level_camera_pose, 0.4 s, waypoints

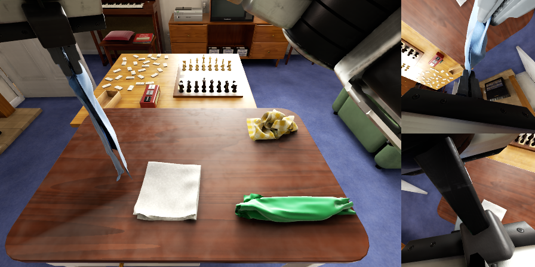R -198 126 268, -30 89 35, 82 5 58, 3. L -260 127 358, -24 93 27, -82 -5 -57, 3. Base. Head 0 46. Camera 1277, 0 72 70, 100 0 0
R451532317470589535582505558003 L435532340476593527418495443003 B500500500 E500500

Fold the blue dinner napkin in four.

R451531313463589526565505576004 L429531331470594519435495424004
